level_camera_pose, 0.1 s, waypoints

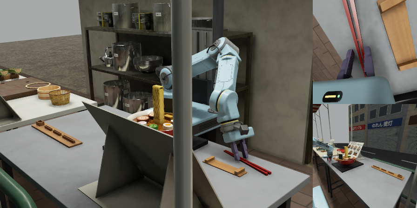R 258 526 1090, 20 90 -38, -88 -1 -48, 25. Base. Camera 540, -1 29 96, 100 3 0
R565631523520590462412499452025 B500500500

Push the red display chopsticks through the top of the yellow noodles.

R565632522521590461412499452025 B500501500
